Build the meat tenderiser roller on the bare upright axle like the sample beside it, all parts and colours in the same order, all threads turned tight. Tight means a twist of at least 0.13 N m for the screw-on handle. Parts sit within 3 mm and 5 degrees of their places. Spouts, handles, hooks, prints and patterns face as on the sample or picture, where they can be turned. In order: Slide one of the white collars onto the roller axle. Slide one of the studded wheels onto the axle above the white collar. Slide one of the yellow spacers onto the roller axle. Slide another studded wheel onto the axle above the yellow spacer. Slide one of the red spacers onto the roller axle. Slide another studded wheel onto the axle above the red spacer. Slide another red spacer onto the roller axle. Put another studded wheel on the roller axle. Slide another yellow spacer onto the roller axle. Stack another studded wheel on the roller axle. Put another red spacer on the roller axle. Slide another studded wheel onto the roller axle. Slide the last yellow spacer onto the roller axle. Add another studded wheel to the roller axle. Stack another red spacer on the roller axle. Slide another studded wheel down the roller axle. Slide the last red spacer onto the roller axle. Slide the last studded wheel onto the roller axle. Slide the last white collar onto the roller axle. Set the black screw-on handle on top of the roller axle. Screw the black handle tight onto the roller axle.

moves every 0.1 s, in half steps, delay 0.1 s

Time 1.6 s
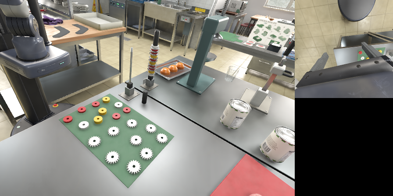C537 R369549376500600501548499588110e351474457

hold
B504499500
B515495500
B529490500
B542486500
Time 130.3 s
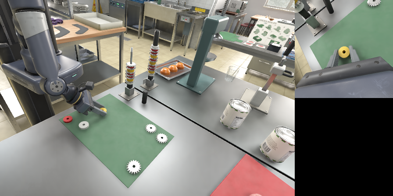C537 R467622387565570528540500408034e414499390

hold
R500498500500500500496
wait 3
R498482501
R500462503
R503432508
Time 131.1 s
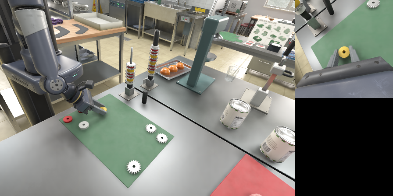C537 R467618388565570528540500408034e413496393

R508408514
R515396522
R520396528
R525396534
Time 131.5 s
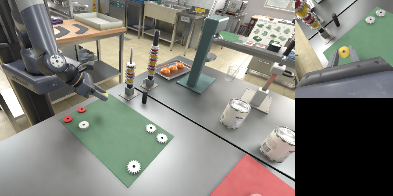C537 R470597392565571528540500408034e404483409

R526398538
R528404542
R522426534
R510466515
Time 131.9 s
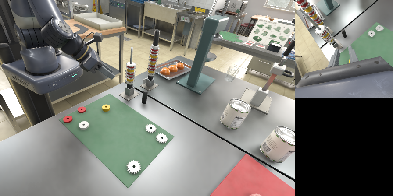C537 R475577400565571528540500408030e395476425

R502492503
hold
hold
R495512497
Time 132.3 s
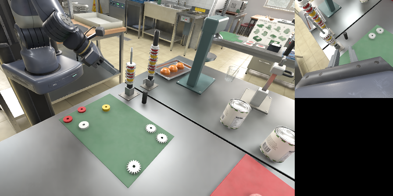C537 R476576401565570528540500408030e394476426

R492530493500500500507
R488558489
R484586487500500500511
R482600484
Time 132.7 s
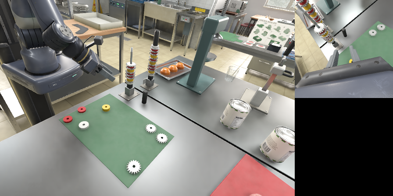C537 R474589398565570528540500408043e401479418

R481604482
R481600482
R483586482
R488564489
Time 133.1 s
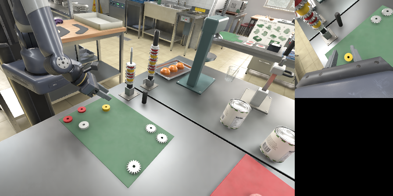C537 R470610395565570528540500408043e412490402

R492540493498500501503
R496518498
hold
hold
